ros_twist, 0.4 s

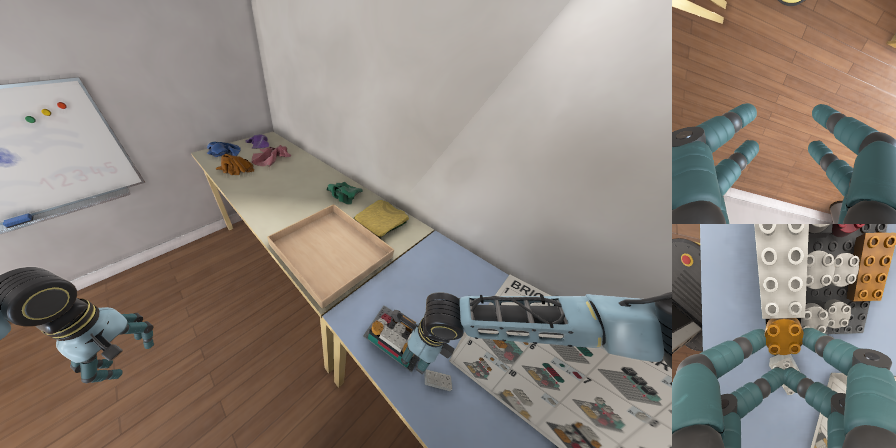R 353 -218 83, 4 -1 -100, 76 -65 3, 24, tips 18 -20 129, 19 20 130, -19 5 126, -19 -5 126. L 327 420 222, 1 0 -100, -86 51 -1, 45, tips 18 31 131, 19 -30 131, -19 -31 131, -19 30 131. Base. Camera 133 -1 739, 74 -2 -67, -3 -100 0

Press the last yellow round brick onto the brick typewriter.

right_twist: {linear: {x: 0.003, y: 0.001, z: 0.034}, angular: {x: 0.00, y: -0.01, z: 0.00}}
right_gripper: {position: 0.039}
right_thumb: {thumb_x: 0.000, thumb_y: -0.066, thumb_z: 0.018}
right_index: {index_x: 0.000, index_y: 0.089, index_z: 0.028}
right_middle: {middle_x: 0.000, middle_y: 0.081, middle_z: 0.030}
right_ring: {ring_x: 0.000, ring_y: -0.081, ring_z: 0.030}
left_twist: {linear: {x: 0.002, y: 0.000, z: -0.001}, angular: {x: 0.00, y: 0.00, z: 0.00}}
left_gripper: {position: 0.045}
left_thumb: {thumb_x: 0.000, thumb_y: 0.000, thumb_z: 0.000}
left_index: {index_x: 0.000, index_y: 0.000, index_z: 0.000}
left_middle: {middle_x: 0.000, middle_y: 0.000, middle_z: 0.000}
left_ring: {ring_x: 0.000, ring_y: 0.000, ring_z: 0.000}
cmd_vel: {linear: {x: 0.000, y: 0.000}, angular: {z: 0.000}}
